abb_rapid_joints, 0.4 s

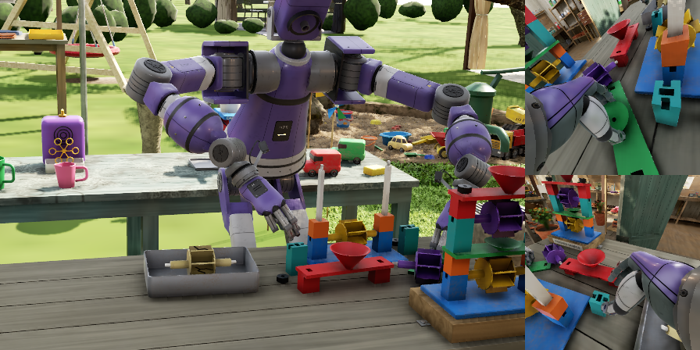R joints 125 57 -122 98 80 -16 54, 577 -180 112, -3 50 -87, 100 7 0, 44, tips 15 17 125, 24 76 125, 6 76 125, -10 40 66. L joints 106 45 -103 68 121 -36 -42, 601 215 27, -8 -8 -99, -69 72 0, 58, tips 15 -10 124, 24 -84 125, 6 -83 125, -10 -40 63. Torso joints 383. Base. Camera 2097 -772 665, -91 32 -25, 32 95 4
T_ROB_R: MoveAbsJ [125.2,56.7,-121.9,97.9,80.3,-16.2,54.3], vmax, fine, tool0;
T_ROB_R: g_MoveTo 44.0;
T_ROB_R: Set_thumb [15.0,17.3,124.5];
T_ROB_R: Set_index [23.9,76.3,125.4];
T_ROB_R: Set_middle [6.2,76.3,125.3];
T_ROB_R: Set_ring [-10.0,40.3,66.0];
T_ROB_L: MoveAbsJ [106.1,45.5,-103.3,68.2,121.4,-35.8,-41.5], vmax, fine, tool0;
T_ROB_L: g_MoveTo 58.1;
T_ROB_L: Set_thumb [15.0,-10.3,124.4];
T_ROB_L: Set_index [23.6,-83.7,125.4];
T_ROB_L: Set_middle [6.3,-83.0,125.0];
T_ROB_L: Set_ring [-9.9,-40.4,63.1];
Set_torso [382.8];
Set_base [0.0,0.0,0.0];

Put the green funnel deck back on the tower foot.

T_ROB_R: MoveAbsJ [125.2,56.8,-121.9,97.9,80.2,-16.2,54.3], vmax, fine, tool0;
T_ROB_R: g_MoveTo 44.4;
T_ROB_R: Set_thumb [15.1,16.8,124.5];
T_ROB_R: Set_index [24.1,76.8,125.4];
T_ROB_R: Set_middle [6.2,76.8,125.2];
T_ROB_R: Set_ring [-9.9,40.6,65.6];
T_ROB_L: MoveAbsJ [109.3,47.2,-102.4,71.6,120.2,-39.5,-41.2], vmax, fine, tool0;
T_ROB_L: g_MoveTo 41.8;
T_ROB_L: Set_thumb [15.8,-32.4,121.4];
T_ROB_L: Set_index [22.6,-68.7,123.4];
T_ROB_L: Set_middle [6.3,-71.1,123.0];
T_ROB_L: Set_ring [-9.9,-40.5,58.4];
Set_base [0.0,-0.1,0.0];
